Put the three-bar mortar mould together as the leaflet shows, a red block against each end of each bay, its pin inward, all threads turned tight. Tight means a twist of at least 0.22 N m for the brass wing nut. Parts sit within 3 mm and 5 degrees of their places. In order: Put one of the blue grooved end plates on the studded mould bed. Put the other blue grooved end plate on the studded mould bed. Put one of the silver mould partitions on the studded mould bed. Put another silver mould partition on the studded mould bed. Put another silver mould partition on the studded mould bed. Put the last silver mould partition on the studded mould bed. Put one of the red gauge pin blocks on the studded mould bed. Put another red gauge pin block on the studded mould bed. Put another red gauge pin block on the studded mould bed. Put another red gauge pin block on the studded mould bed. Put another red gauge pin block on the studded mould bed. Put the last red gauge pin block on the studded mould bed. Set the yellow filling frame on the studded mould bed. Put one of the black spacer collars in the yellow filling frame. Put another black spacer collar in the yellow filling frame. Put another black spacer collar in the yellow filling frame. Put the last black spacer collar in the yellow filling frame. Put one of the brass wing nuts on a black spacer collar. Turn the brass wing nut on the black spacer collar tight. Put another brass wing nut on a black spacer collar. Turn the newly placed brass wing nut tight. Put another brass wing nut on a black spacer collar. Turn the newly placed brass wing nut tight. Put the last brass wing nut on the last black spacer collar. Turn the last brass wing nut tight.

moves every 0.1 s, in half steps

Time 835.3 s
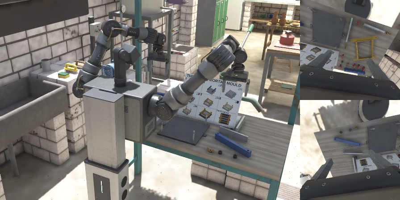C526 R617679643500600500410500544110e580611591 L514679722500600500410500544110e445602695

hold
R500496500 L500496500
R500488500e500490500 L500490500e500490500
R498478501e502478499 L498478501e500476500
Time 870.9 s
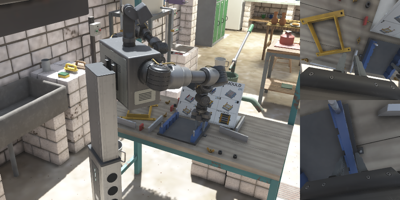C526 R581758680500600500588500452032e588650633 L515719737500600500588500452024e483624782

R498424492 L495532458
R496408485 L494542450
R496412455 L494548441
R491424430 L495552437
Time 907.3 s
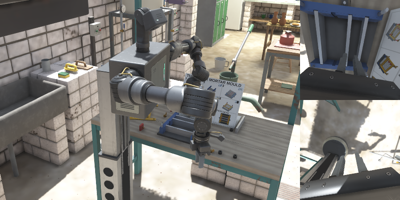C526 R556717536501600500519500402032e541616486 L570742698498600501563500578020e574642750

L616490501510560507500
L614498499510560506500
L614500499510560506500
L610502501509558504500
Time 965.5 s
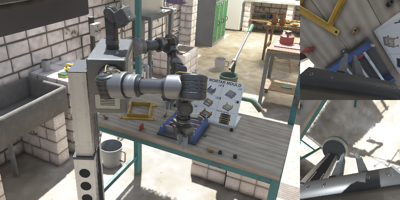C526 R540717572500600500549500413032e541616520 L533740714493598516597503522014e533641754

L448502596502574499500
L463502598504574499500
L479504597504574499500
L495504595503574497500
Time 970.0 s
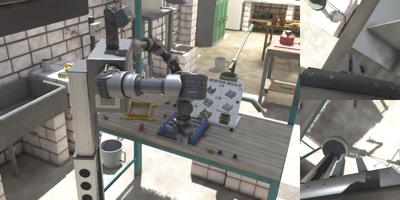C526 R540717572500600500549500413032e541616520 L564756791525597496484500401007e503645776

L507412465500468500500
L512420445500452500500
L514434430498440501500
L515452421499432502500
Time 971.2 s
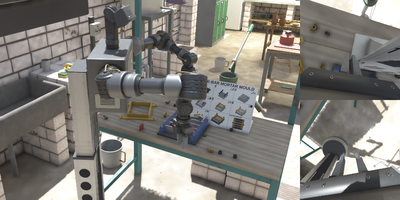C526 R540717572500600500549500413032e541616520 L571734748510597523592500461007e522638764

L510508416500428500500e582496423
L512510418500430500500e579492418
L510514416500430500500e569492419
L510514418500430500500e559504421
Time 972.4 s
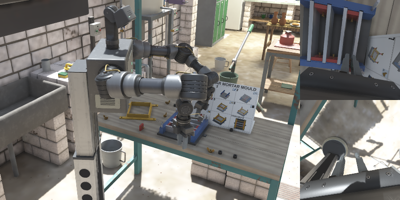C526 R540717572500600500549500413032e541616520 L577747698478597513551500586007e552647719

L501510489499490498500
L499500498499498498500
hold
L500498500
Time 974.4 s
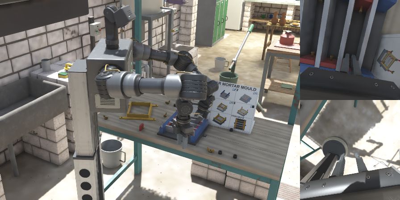C526 R540717572500600500549500413032e541616520 L577761697478597512548500588007e552656714

L502504499
L502502499
hold
hold
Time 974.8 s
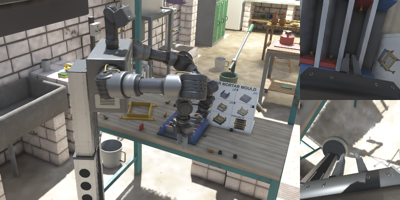C526 R540717572500600500549500413032e541616520 L577761697478597512548500588007e551657714

hold
L500500500500500500510
L500500500500500500507
hold
hold
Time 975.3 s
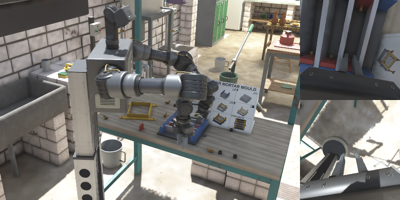C526 R540717572500600500549500413032e541616520 L577761697478597512548500588012e551657714

L500492500
L498476501
L498450501
L498424499e506444528
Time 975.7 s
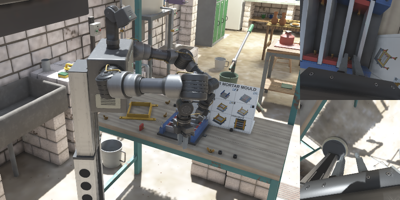C526 R540717572500600500549500413032e541616520 L578755697478597512548500588014e552654716

L496422499e505434524
L498426501e508434514
L502436499e503446512
L504448499e499462511
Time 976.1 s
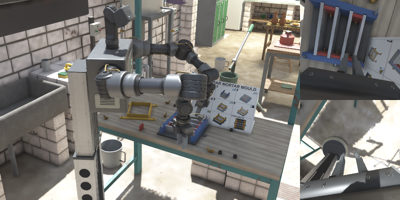C526 R540717572500600500549500413032e541616520 L577740697479597512548500588014e553641720

L500466500e502478506
L500484500
L498496501
hold
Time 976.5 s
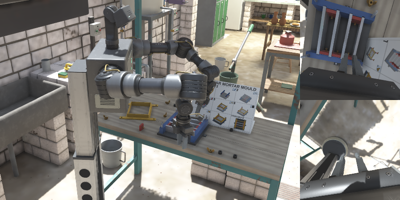C526 R540717572500600500549500413032e541616520 L577737697479597512548500588014e553638721

hold
hold
hold
B500500502
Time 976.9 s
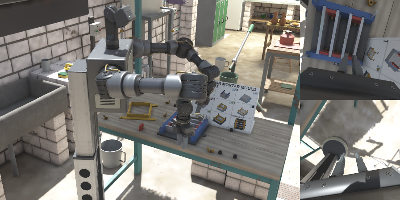C526 R540717572500600500549500413032e541616520 L577737697478597512548500588014e553638721

B500500508
B500500517
B500500527
L499500504 B500500535
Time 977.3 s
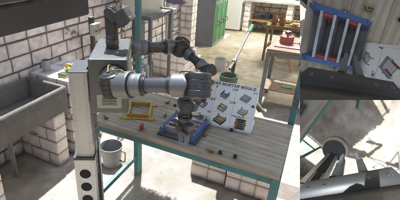C526 R542717576500600500553500415032e545616524 L574737702478597511544500590014e548638726

B500500543
R499500504 B500500550
B500500557
L498500501 B500500563
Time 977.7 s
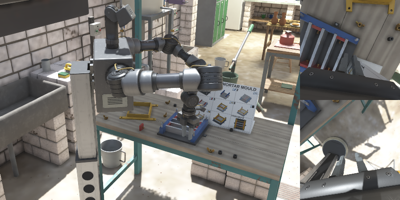C526 R549717592500600500565500424032e559616541 L561737722476597508530500595014e532638741

L499500502 B501500568
R501498502 B501500573
L499500502 B501500577
L498500501500498500500 B501500580
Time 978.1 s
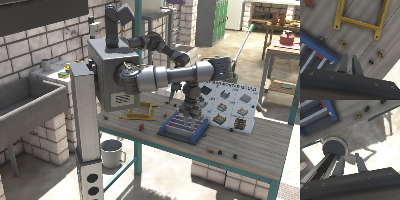C526 R554717620500600500582500443032e575616569 L534737748475597502506500600014e505638758

B501500582
B501500583
B501500581
B501500581
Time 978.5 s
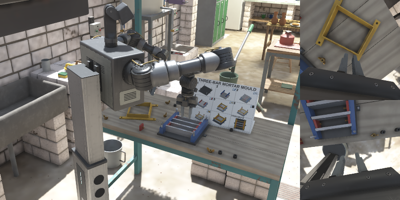C526 R553717644500600500592500462032e585616603 L505737765476597496483500599014e471638769

B500500579
B501500574
B501500570
B501500566
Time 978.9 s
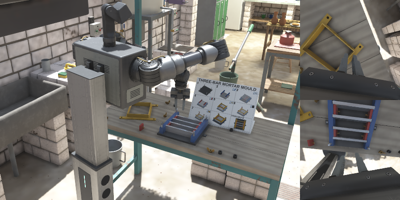C526 R545717672500600500599500486032e587616636 L468737777477597490459500591014e437638772

B501500560
B501499553
R501500498 B500499546
B500499538
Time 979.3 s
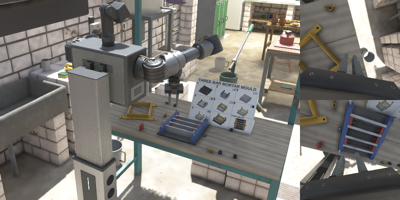C526 R537717685500600500600500500032e583616660 L447737779479597487446500584014e413638769

R501500496 L501498498 B501499529
L504498499500502500500 B501499520
B501499512
L504500501
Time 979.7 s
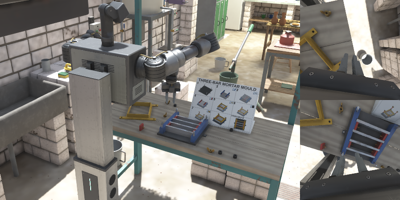C526 R533717691500600500600500507032e581616669 L437737779480597486441500581014e404638767

hold
hold
hold
hold
hold
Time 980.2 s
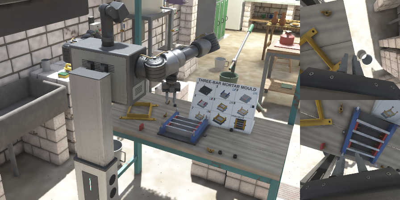C526 R534717692500600500600500507032e581616670 L437737779480597486441500581014e404638767

R481512499500488500486 L502488493502502499500e499484502 B500500500
R463526500500474500500 L504478484501504498500e492468502
R450534499500466500500 L505470472503506495500e481466505
R446536500500464500500 L504470462503506495500e476474503
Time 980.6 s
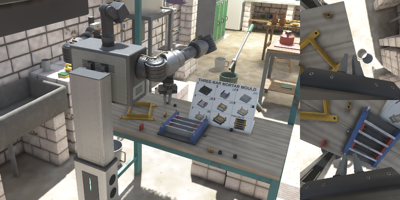C526 R527722692500600500598500522018e576620676 L438733776481597487444500583014e403633767

R446536499500462500500 L507470450504510493500e473476501
R446538499500462500500 L511470443504512491500
R448538498500464500500 L514470438506512490500
R448540498500464500500 L513472436506512490500
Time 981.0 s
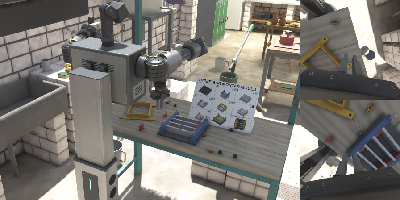C526 R517729692500600500589500545018e567628685 L440727766486599492449500586014e397628768

R448540500500464500500 L513474434504514491500
R446540500500464500500 L513474434504514491500
R446540500501462502500 L513476434504512491500
R448542498501462502500 L512478439504512491500
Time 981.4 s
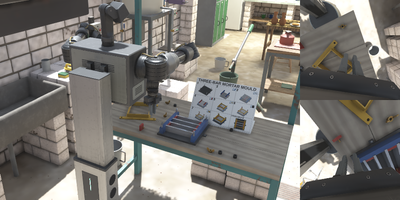C526 R505738691500600500572500569018e557637692 L443721751493600497459499591014e396626768

R448546498502464499500 L511480443502512491500
R448548500502464499500 L511484451502510491500
R456548500500470500500 L508488460502508493500e514488498
R469542500500478500500 L506490469501506496500
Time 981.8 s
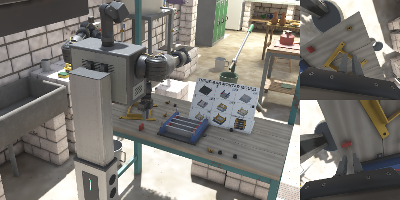C526 R494748691500600500552500585018e546647697 L445718741499600500466499594014e398624767

R485526500 L503494482499504498500
L502498493
R499500498
hold
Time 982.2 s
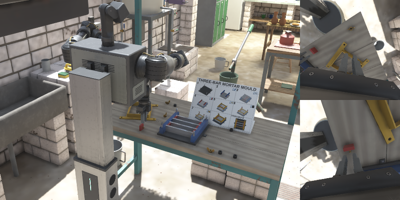C526 R492752691500600500548500588018e544650697 L445717738500600500467500595014e399623767

hold
hold
R502514499
R504530501e501520496
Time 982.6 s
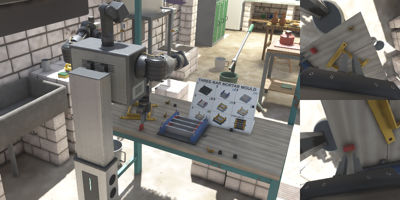C526 R492754691500600500548500588018e544650697 L445717739500600500467500595014e399623767

R504542499e498528494
R502544499
R500540500
R498532501e505534488
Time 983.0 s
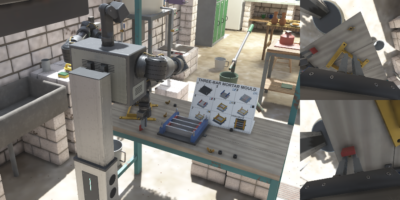C526 R493762691500600500548500588018e543657696 L445717739500600500467500595014e399623767

R496520501e509532487
R497510503e507524490
hold
hold
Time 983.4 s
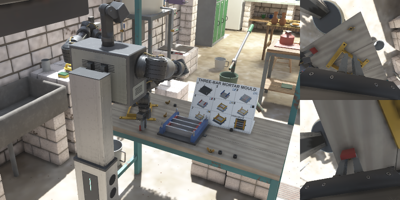C526 R492764692500600500548500588018e544662694 L445717739500600500467500595014e399623767

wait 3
R499500498500500500482
hold
hold
R500500500
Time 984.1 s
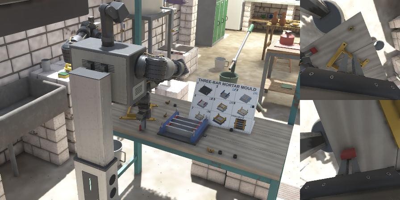C526 R492764692500600500548500587009e544662694 L445717739500600500467500595014e399623767

hold
hold
R500492500
R500476500
R500452500
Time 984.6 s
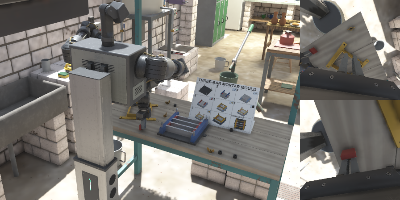C526 R492763691500600500548500588007e544660694 L445717739500600500467500595014e399623767

R502432501
R524428504
R558436509
R591456514
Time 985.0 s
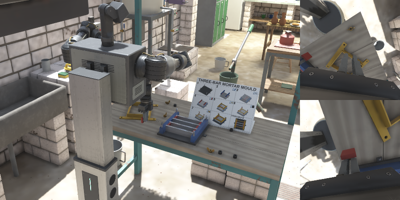C526 R495750692500600500548500588007e550649694 L445717739500600500467500595014e399623767

R609476519
R613494518
R614502520
R609508519e573480440
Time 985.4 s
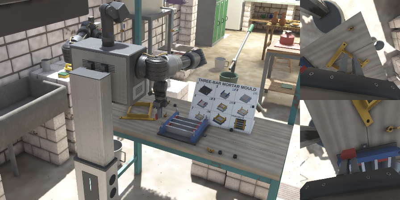C526 R521746697500600500548500587007e570643682 L446717739500600500467500595014e399623767

R603510519
R592512516
R574512513 L500500500
R550510509
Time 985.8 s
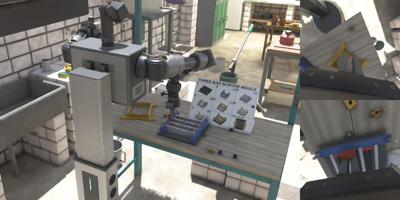C526 R540748700500600500548500588007e580641673 L445717739500600500467500595014e399623767

R522504504
R504500501500498500500
hold
R498498499
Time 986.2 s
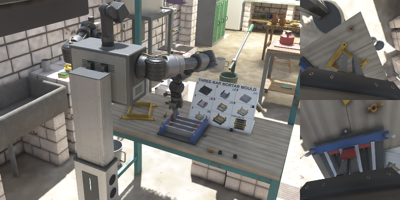C526 R543749701500600500548500588007e581641671 L445717739500600500467500595014e399623767

hold
R500502500500502500500
R500508500
R499510498500502500500
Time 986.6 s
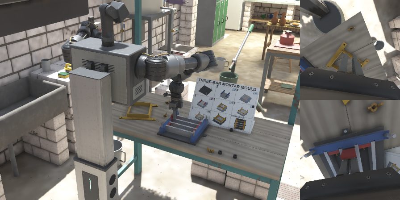C526 R543750701500600500548500588007e580642671 L445717739500600500467500595014e399623767

R499512498
R500512500
R500512500
hold
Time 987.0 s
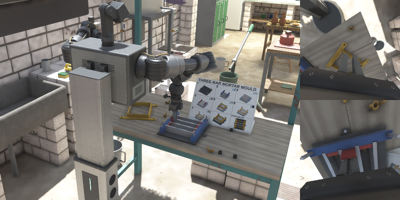C526 R543753700500600500549500587007e580644671 L445717739500600500467500595014e399623767

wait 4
R498500501
hold
R498498501
hold
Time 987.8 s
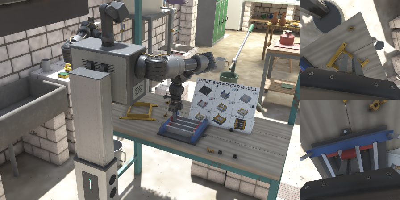C526 R543753701500600500549500587007e580644672 L445717739500600500467500595014e399623767

hold
hold
R500514500
R500528500
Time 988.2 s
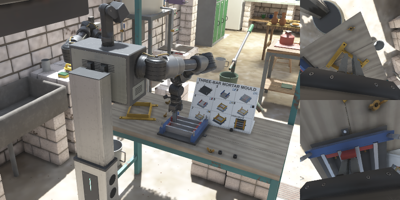C526 R543755701500600500549500587007e580645672 L445717739500600500467500595014e399623767

R498534499
R498532501
R498524501
R498512501
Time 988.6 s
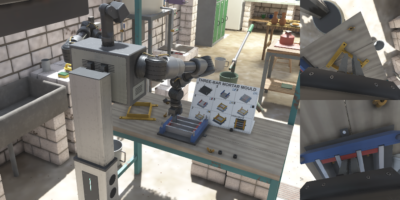C526 R542761701500600500549500587007e578650672 L445717739500600500467500595014e399623767

R498504501e502514493
Re504510493
hold
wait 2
R498500501500500500510 L500500500500500500510
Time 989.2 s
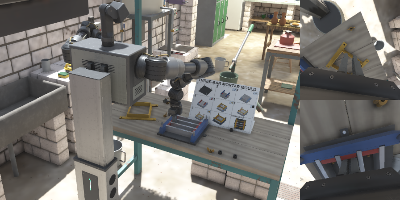C526 R542761701500600500549500587007e579651671 L445717739500600500467500595014e399623767

R498500501500500500507
hold
hold
R499490498 L506504507500516500500
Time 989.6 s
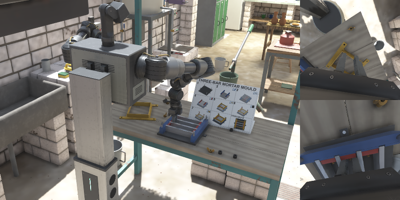C526 R542761701500600500549500587014e578651672 L445717739500600500467500595024e399623767

R501472498 L517510516500542500500
R502448499 L523516525500562500500
R502428499 L526518528499572498500
R493424504500512500500 L529518529499574498500e518506497
